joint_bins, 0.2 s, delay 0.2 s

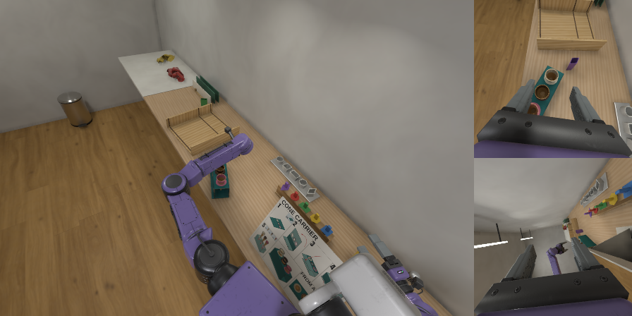R joints 159 23 10 133 -84 61 -92, 486 -59 375, 54 84 -6, -4 -4 -100, 70. L joints 89 81 95 88 16 105 45, 516 651 273, 19 63 -75, 95 -31 -2, 70. Torso joints 786. Base. Camera -75 64 1065, 53 46 -71, 71 -70 7

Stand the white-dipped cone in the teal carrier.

128 128 128 128 128 128 128 189 128 128 128 128 128 129 128 190 128 128 128 128
